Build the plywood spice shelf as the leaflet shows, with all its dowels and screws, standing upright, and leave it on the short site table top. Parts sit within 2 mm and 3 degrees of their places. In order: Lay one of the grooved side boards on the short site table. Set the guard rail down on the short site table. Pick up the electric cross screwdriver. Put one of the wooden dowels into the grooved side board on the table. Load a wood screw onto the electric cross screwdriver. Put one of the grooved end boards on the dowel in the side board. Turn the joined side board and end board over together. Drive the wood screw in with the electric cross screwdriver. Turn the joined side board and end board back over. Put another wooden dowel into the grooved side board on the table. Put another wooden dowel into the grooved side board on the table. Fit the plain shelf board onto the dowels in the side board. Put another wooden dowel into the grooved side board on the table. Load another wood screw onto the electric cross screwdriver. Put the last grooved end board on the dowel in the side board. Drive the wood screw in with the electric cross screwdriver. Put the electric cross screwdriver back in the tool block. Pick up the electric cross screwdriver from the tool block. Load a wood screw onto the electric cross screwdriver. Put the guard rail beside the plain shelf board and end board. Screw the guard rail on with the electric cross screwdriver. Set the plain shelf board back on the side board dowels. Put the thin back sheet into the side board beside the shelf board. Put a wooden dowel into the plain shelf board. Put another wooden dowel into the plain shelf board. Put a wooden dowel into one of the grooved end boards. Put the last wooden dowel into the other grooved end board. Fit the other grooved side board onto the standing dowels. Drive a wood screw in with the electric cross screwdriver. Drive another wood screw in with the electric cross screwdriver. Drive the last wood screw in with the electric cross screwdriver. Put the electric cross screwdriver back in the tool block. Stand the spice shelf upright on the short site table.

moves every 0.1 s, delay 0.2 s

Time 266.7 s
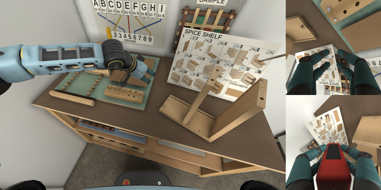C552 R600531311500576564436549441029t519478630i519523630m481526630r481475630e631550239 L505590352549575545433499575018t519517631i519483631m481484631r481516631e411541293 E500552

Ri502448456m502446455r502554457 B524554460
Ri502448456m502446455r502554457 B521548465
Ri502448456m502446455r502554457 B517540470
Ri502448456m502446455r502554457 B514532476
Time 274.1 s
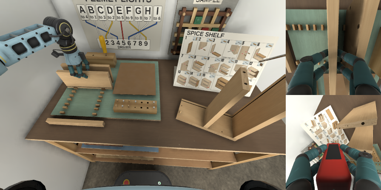C552 R600531311500576564436549441029t519478630i519523630m481526630r481475630e628550238 L423600363500600500505500600010t519512630i519486631m481486631r481512630e399543290 E500552

Ri502448457m502446456r502554457
Ri502448457m502446456r502554457 L500498498
Ri502448456m502446455r502554456
Ri502448456m502446455r502554456
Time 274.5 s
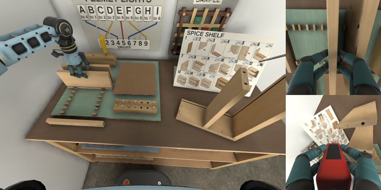C552 R600531311500576564436549441029t519478630i519523630m481526630r481475630e628550238 L423600363500600500505500600010t519512630i519486631m481486631r481512630e399543290 E500552

Ri502448457m502446456r502554457
Ri502448457m502446456r502554457
Ri502448457m502446456r502554457 Lt500464473i500550450m500548451
Ri502448456m502446455r502554456
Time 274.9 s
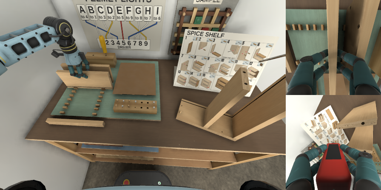C552 R600531311500576564436549441029t519478630i519523630m481526630r481475630e628550238 L423600363500600500505500600010t519512630i519486631m481486631r481512630e399543290 E500552

Ri502448456m502446455r502554456 L499497499
Ri502448457m502446456r502554457 L499493499
Ri502448457m502446456r502554457 L500485499
Ri502448457m502446456r502554457 L500474499
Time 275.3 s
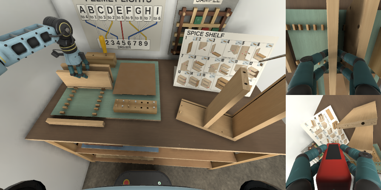C552 R600531311500576564436549441029t519478630i519523630m481526630r481475630e628550238 L423599363500600500505500600010t519512630i519486631m481486630r481512630e399543290 E500552

Ri502448456m502446455r502554456 L500462499
Ri502448456m502446455r502554456 L500452498
Ri502448457m502446456r502554457 L500446498e509477501
Ri502448457m502446456r502554457 L499443498
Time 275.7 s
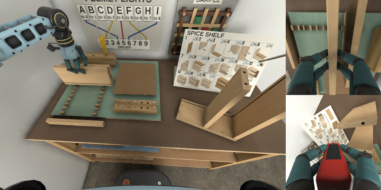C552 R600531311500576564436549441029t519478630i519523630m481526630r481475630e628550238 L423590363500600501505499600010t519512630i519486631m481486630r481512630e400540290 E500552

Ri502448457m502446456r502554457 L499445499
Ri502448456m502446455r502554456 L500454499
Ri502448456m502446455r502554456 L500466499
Ri502448457m502446456r502554457 L500480498
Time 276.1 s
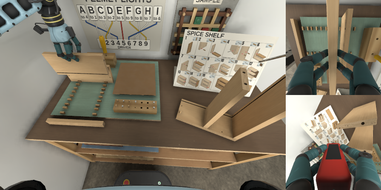C552 R600532311500576564436549441029t519478630i519523630m481526630r481475630e628550238 L423572363500600501505499600010t519512630i519486631m481486630r481512630e402533290 E500552

Ri502448457m502446456r502554457
Ri502448457m502446456r502554457 L499497498
Ri502448456m502446455r502554456
Ri502448456m502446455r502554456 Lt500464474i500550449m500548450
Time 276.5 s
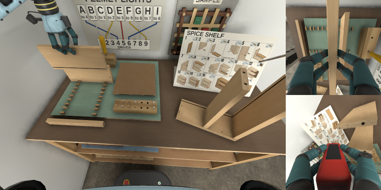C552 R600532311500576564436549441029t519478630i519523630m481526630r481475630e628550237 L423566363500600500505500600010t519512630i519486631m481486630r481512630e405529291 E500552

Ri502448457m502446456r502554457
Ri502448457m502446456r502554457
Ri502448457m502446456r502554457 L499499498
Ri502448456m502446455r502554456
Ri502448456m502446455r502554456
Ri502448457m502446456r502554457 L500499498
Ri502448457m502446456r502554457
Ri502448457m502446456r502554457
Ri502448456m502446455r502554456
R493497503499498499500i502448456m502446455r502554456
R484495510497496498500i502448457m502446456r502554457
R470493520493493497500t499536481i502448457m502446456r502554457
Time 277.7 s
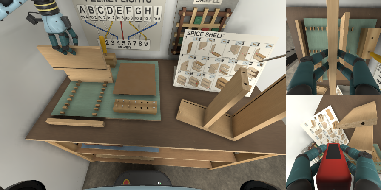C552 R600531311500576564436549441029t519478630i519523630m481526630r481475630e628550237 L423566363500600500505500600010t519512630i519486631m481486630r481512630e405529291 E500552

R458492528491491495500i502448457m502446456r502554457
R449493533489489495500i502448456m502446455r502554456
R444496534489488495500i502448456m502446455r502554456
R442501533489488495500i502448456m502446455r502554456 Lt500464475m500548449
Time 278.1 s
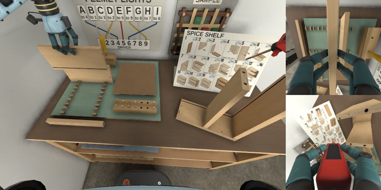C552 R590530318498582557443546432029t519478630i519523630m481526630r481475630e627541244 L423566363500600500505500600010t519512630i519486631m481486630r481512630e405529291 E500552

R442505530489489496500i502448456m502446455r502554456e472462542
R441509527490489496500i502448456m502446455r502554456e469467540
R440512523490490497500i502448456m502446455r502554456e467471538
R439515520490490497500i502448456m502446455r502554456
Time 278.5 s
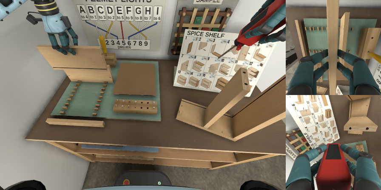C552 R573530328496589546455539420029t519478630i519523630m481526630r481475630e620526259 L423566363500600500505500600010t519512630i519486631m481486630r481512630e405529290 E500552

R440518517490491497500i502448456m502446455r502554456
R440521514491491497500i502448456m502446455r502554456
R440523510491491498500i502448456m502446455r502554456
R440525506491491498500i502448456m502446455r502554456
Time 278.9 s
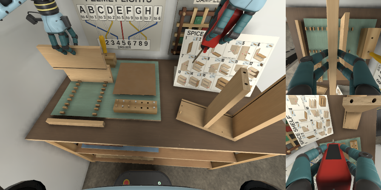C552 R550537337496595532467529410029t519478630i519523630m481526630r481475630e607517273 L423566363500600500505500600010t519512630i519486631m481486630r481512630e405529290 E500552

R440527503491491498500i502448456m502446455r502554456
R441528500491492498500i502448456m502446455r502554456
R442529497491492498500i502448456m502446455r502554456e455501525
R443530493492492499500i502448456m502446455r502554456
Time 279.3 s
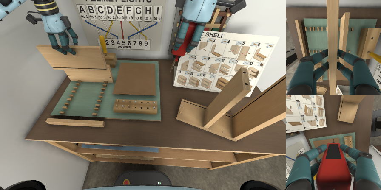C552 R529546339496598520478519404029t519478630i519523630m481526630r481475630e593514284 L423566363500600500505500600010t519512630i519486631m481486630r481512630e405529290 E500552

R444531489492492499500i502448457m502446456r502554457
R445531486492492499500i502448457m502446456r502554457
R446531485492493499500i502448456m502446455r502554456
R453532486493494499500i502448456m502446455r502554456
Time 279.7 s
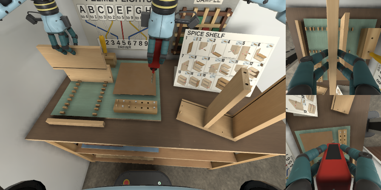C552 R509557337498600509487509401029t519478630i519523630m481526630r481475630e578515293 L423566363500600500505500600010t519512630i519486631m481486630r481512630e405529290 E500552

R464534488495495500500i502448456m502446455r502554456 Lt500465476
R479530492497497500500i502448457m502446456r502554457
R492523495i502448457m502446456r502554457
R499513498i502448456m502446455r502554456
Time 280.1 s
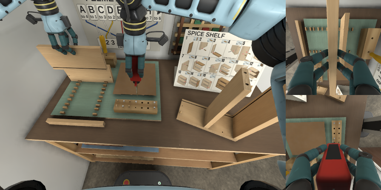C552 R493569333499600500495500400029t519478630i519523630m481526630r481475630e564520298 L423566363500600500505500600010t519512630i519486631m481486630r481512630e406529290 E500552

R502506498i502448456m502446455r502554456
Ri502448456m502446455r502554456
R501499498i502448457m502446456r502554457
Ri502448457m502446456r502554457
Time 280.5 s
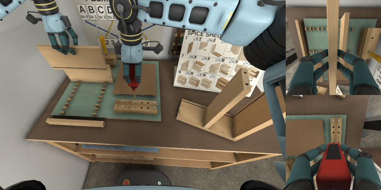C552 R492574332499600500495500400029t519478630i519523630m481526630r481475630e562522299 L423566363500600500505500600010t519512630i519486631m481486630r481512630e405529290 E500552

Ri502448456m502446455r502554456
Ri502448456m502446455r502554456
R502498498i502448456m502446455r502554456
R504498498i502448457m502446456r502554457
Ri502448457m502446456r502554457
Ri502448456m502446455r502554456
Ri502448456m502446455r502554456
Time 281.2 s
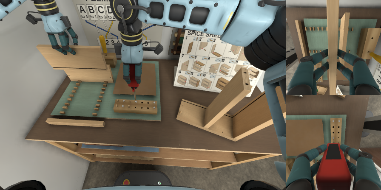C552 R492574332499600500495500400029t519478630i519523630m481526630r481475630e562522299 L423566363500600500505500600010t519512630i519486631m481486630r481512630e405529290 E500552

Ri502448456m502446455r502554456
Ri502448457m502446456r502554457
Ri502448457m502446456r502554457
R501500499i502448456m502446455r502554456
R501503499i502448456m502446455r502554456 Lt500465477m500548448
R501506498i502448456m502446455r502554456
R501507498i502448457m502446456r502554457
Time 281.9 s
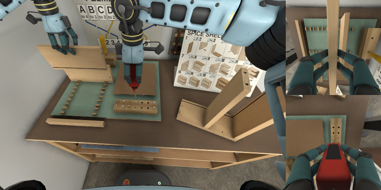C552 R492574332499600500495500400029t519478630i519523630m481526630r481475630e563522299 L423566363500600500505500600010t519512630i519486631m481486630r481512630e405529290 E500552

R501507498i502448457m502446456r502554457
R501505498i502448456m502446455r502554456
R501503498i502448456m502446455r502554456
R501502499i502448457m502446456r503554457
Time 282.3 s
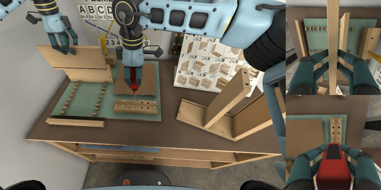C552 R492577332499600500495500400029t519478630i519523630m481526630r481475630e563523300 L423566363500600500505500600010t519512630i519486631m481486630r481513630e405529290 E500552

Ri502448457m502446456r503554457
Ri502448457m502446456r503554457
Ri502448457m502446456r503554457
Ri502448457m502446456r503554457
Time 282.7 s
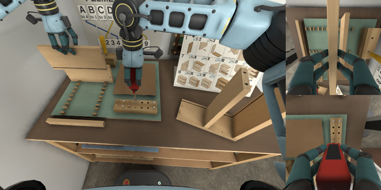C552 R492578332499600500495500400029t519478630i519523630m481526630r481475630e563524300 L423566363500600500505500600010t519512630i519486631m481486630r481513630e405529290 E500552

Ri502448457m502446456r503554457
Ri502448457m502446456r503554457
Rt499536480i502448456m502446455r503554456
R502500498i502448456m502446455r503554456
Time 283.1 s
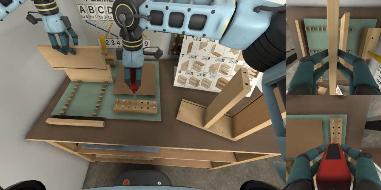C552 R492578332499600500495500400029t519478630i519523630m481526630r481475630e563524300 L423566363500600500505500600010t519512630i519486631m481486630r481513630e406529290 E500552

Ri502448457m502446456r503554457
Ri502448457m502446456r503554457
Ri502448457m502446456r503554457
Ri502448457m502446456r503554457
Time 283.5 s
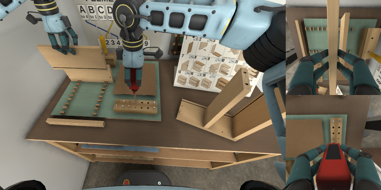C552 R492578332499600500495500400029t519478630i519523630m481526630r481475630e563524300 L423566363500600500505500600010t519512630i519486631m481486630r481513630e405529290 E500552

Ri502448457m502446456r503554457
Ri502448457m502446456r503554457
Ri502448457m502446456r503554457
Ri502448457m502446456r503554457
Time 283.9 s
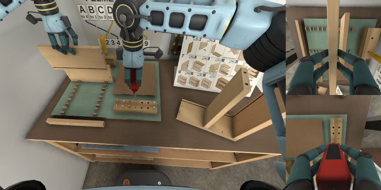C552 R492578332499600500495500400029t519478629i519523630m481526630r481475630e563524300 L423566363500600500505500600010t519512630i519486631m481486630r481513630e405529290 E500552

Ri502448457m502446456r503554457
Ri502448457m502446456r503554457
R501497499i502448457m502446456r503554457
R501494499i502448457m502446456r503554457
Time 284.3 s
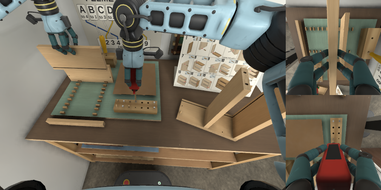C552 R492578332499600500495500400029t519478629i519523630m481526630r481475630e563524300 L423566363500600500505500600010t519512630i519486631m481486630r481513630e405529290 E500552

R501488498i502448457m502446456r503554457
R501482498i502448456m502446455r503554456
R501477498i502448456m502446455r503554456
R501476498i502448457m502446456r503554457 Lt500465478m500548447
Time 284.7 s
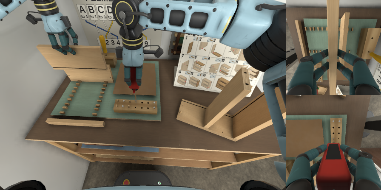C552 R492576332499600500495500400029t519478630i519523630m481526630r481475630e563523299 L423566363500600500505500600010t519512630i519486631m481486630r481513630e405529290 E500552

R501476498i502448457m502446456r503554457
R501478499i502448457m502446456r503554457
R501484499i502448457m502446456r503554457
Ri502448457m502446456r503554457
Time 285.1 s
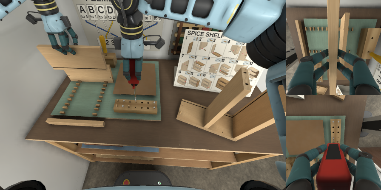C552 R492570332499600500495500400029t519478630i519523630m481526630r481475630e562521298 L423566363500600500505500600010t519513630i519486631m481486630r481513630e405529290 E500552

Ri502448457m502446456r503554457
Ri503448457m502446456r503554457
Ri503448457m502446456r503554457
R503498498i503448457m502446456r503554457
R510493496502501500500i503448457m502446456r503554457
R520486494504502500500i503448457m502446456r503554457
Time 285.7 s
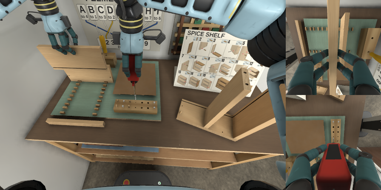C552 R492566332499600500495500400029t519478630i519523630m481526630r481475630e561520298 L423566363500600500505500600010t519513630i519486631m481486630r481513630e405529290 E500552

R535476491507504501500i503448457m502446456r503554457
R548468488510506501500i503448457m502446456r503554457
R556463487511507501500i503448457m502446456r503554457e553482475
R559462486512507501500i503448457m502446456r503554457
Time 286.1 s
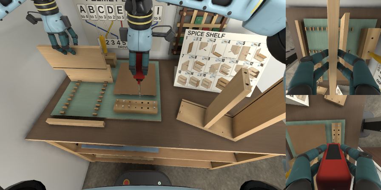C552 R498563331499600504493504400029t519478630i519523630m481526630r481475630e568517296 L424566363500600500505500600010t519513630i519486631m481486630r481513630e406529290 E500552

R559462486512507501500i503448457m502446456r503554457
R559464486512507501500i503448457m502446456r503554457
R560466486512507501500i503448457m502446456r503554457
R562469486512508501500i503448457m502446456r503554457
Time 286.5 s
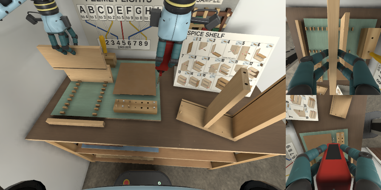C552 R519549327498598521484520403029t519478630i519523630m481526630r481475630e587512287 L423566363500600500505500600010t519513630i519486631m481486630r481513630e405529290 E500552

R563471486512508502500i503448457m502446456r503554457
R564473486512508502500i503448457m502446456r503554457
R565476486512507502500i503448457m502446456r503554457e541521459
R566478486513507502500i503448457m502446456r503554457e538526459
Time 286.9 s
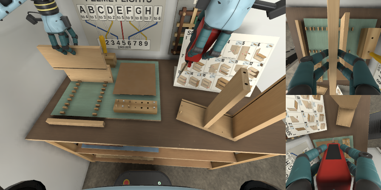C552 R537540324498594533476532408029t519478629i519523630m481526630r481475630e604514274 L423566363500600500505500600010t519513630i519486631m481486630r481513630e405529290 E500552

R566481486513508503500i503448457m502446456r503554457e534530459
R567483486513508503500i503448457m502446456r503554457
R567486486513508504500i503448457m502446456r503554457
R568489486514507504500i503448457m502446456r503554457
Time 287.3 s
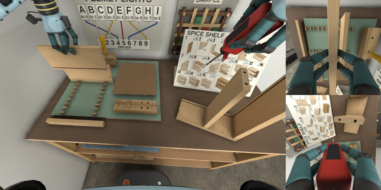C552 R562531320498587550465546418029t519478629i519523630m481526630r481475630e618523260 L423566363500600500505500600010t519513630i519486631m481486630r481513630e405529290 E500552

R568492486514507504500i503448457m503446456r503554457
R567494486514507504500i503448457m503446456r503554457
R557495487511507504500i503448457m503446456r503554457
R545495489509505503500i503448457m503446456r503554457
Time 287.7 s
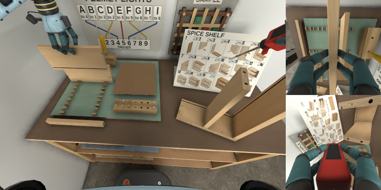C552 R583528316497579562458555428029t519478629i519523630m481526630r481475630e626538246 L423566363500600500505500600010t519513630i519486631m481486630r481513630e405529291 E500552

R527496493506504501500i503448457m503446456r503554457
R513497496503502500500i503448456m503446455r503554456
Ri503448457m503446456r503554457
Ri503448457m503446456r503554457
